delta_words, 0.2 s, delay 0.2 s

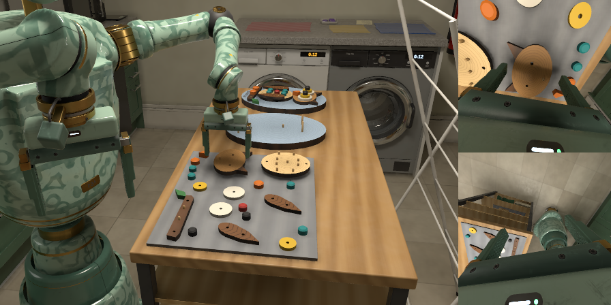R -207 327 513, 1 100 0, -94 0 -35, 110. L -15 530 1047, 0 100 0, -99 0 16, 101. Base. Camera 594, -1 45 89, 100 2 0

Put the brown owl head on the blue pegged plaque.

R right 0 tipaway 0 L right 3 down 24 away 4 ccw 1 B500500500
